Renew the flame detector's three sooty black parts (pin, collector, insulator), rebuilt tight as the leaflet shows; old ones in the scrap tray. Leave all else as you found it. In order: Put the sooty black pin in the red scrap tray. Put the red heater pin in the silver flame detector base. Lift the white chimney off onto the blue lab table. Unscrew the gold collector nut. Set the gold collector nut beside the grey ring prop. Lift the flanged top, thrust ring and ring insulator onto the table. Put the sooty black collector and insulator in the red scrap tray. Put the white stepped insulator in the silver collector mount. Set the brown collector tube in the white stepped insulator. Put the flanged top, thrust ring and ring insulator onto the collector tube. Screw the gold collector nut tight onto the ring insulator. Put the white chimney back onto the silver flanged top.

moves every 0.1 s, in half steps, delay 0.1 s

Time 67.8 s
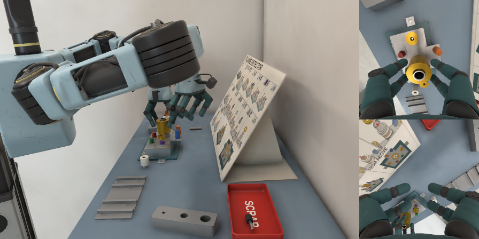C519 R501569442500600500429500429027t519478610i519522609m481522609r481478609e490516367 L476585489500600500586500449044t519530631i519470631m481470631r481530631e423518543

L497498500500646500500
L497498500502648499500
L497500500502648499500
L498500501500648500500
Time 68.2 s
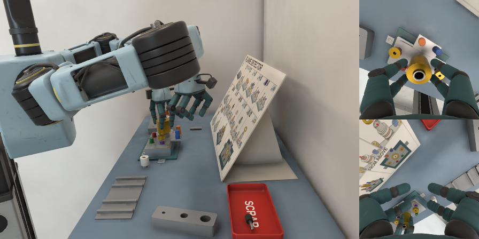C519 R501569442500600500429500429027t519478610i519522609m481522609r481478609e490516367 L476585489500600500521500402044t519530631i519470631m481470631r481530631e423520543

L498500501500646500500e501510502
L498500501500646500500
L497498500500646500500
L497498500500646500500
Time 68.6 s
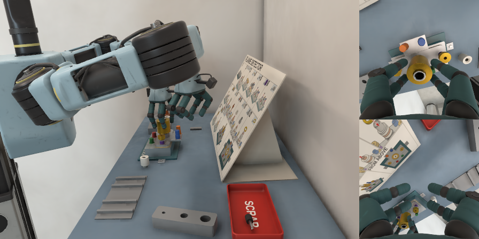C519 R501569442500600500429500429027t519478610i519522609m481522609r481478609e490516367 L477585489500600500443500418044t519530631i519470631m481470631r481530631e423522544

L497498500500648500500
L498500501500648500500e500508503
L497500500502648499500
L497500500502646499500
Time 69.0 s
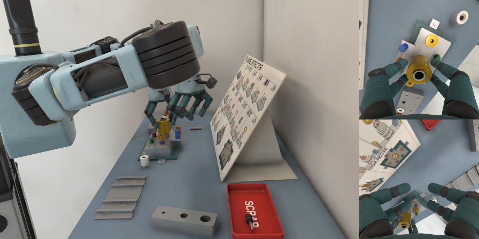C519 R501569442500600500429500429027t519478610i519522609m481522609r481478609e490516367 L477585489500600500401500487044t519530631i519470631m481470631r481530631e423524544

L497500500502638499500
L498498501500600500500
L498498501500556500500
L497498500500522500500
